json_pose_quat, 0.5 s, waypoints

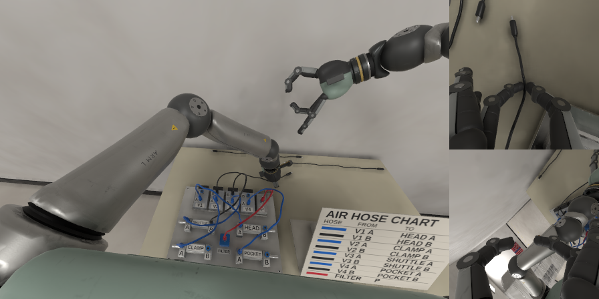R 558 -144 1314, 19 76 -62, -55 -43 -71, 30, tips 0 -25 129, 23 102 129, 0 23 131, -23 102 129. L 528 -197 888, 18 -30 -94, -95 -30 -8, 1, tips 0 11 145, 23 -89 140, 0 -7 147, -23 -83 143. Base. Head 6 49. Camera 133 5 1556, 65 7 -76, 10 -99 0
{"right": {"position": [0.558, -0.144, 1.314], "rotation": [0.436, -0.845, 0.305, 0.043], "gripper": 0.030, "thumb": [0.000, -0.025, 0.129], "index": [0.023, 0.102, 0.129], "middle": [0.000, 0.023, 0.131], "ring": [-0.023, 0.102, 0.129]}, "left": {"position": [0.528, -0.197, 0.888], "rotation": [0.071, 0.790, -0.587, 0.163], "gripper": 0.001, "thumb": [0.000, 0.011, 0.145], "index": [0.023, -0.089, 0.140], "middle": [0.000, -0.007, 0.147], "ring": [-0.023, -0.083, 0.143]}, "base": [0.000, 0.000, 0.000], "head": [0.101, 0.859]}

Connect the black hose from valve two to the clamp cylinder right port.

{"right": {"middle": [0.000, 0.022, 0.130]}, "left": {"gripper": 0.031, "thumb": [0.000, 0.026, 0.145], "index": [0.023, -0.102, 0.129], "middle": [0.000, -0.024, 0.147], "ring": [-0.023, -0.102, 0.129]}, "head": [0.102, 0.856]}
